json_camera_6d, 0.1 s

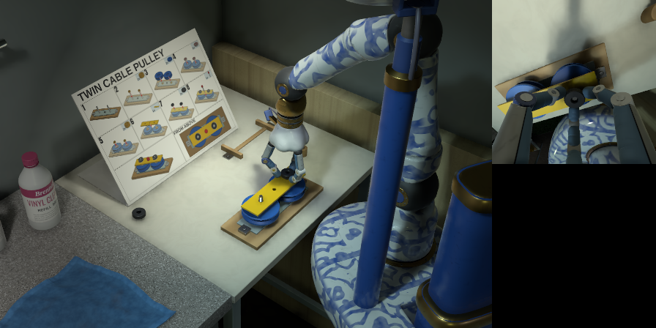R 100 21 1639, 0 78 63, 100 0 0, 29, tips 0 -23 145, 20 12 145, -19 11 145. Base. Camera 1130, 0 -78 -63
{"arm": {"position": [0.100, 0.021, 1.639], "rotation": [-0.004, -0.625, 0.780, 1.000, -0.004, 0.002], "gripper": 0.029, "thumb": [0.000, -0.023, 0.145], "index": [0.020, 0.012, 0.145], "middle": [-0.019, 0.011, 0.145]}, "base": [0.000, 0.000, 0.000]}

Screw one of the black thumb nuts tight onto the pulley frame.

{"arm": {"position": [0.100, 0.021, 1.639], "rotation": [-0.434, -0.563, 0.703, 0.901, -0.274, 0.337], "gripper": 0.031, "thumb": [0.000, -0.024, 0.145], "index": [0.020, 0.012, 0.145], "middle": [-0.019, 0.012, 0.145]}, "base": [0.000, 0.000, 0.000]}
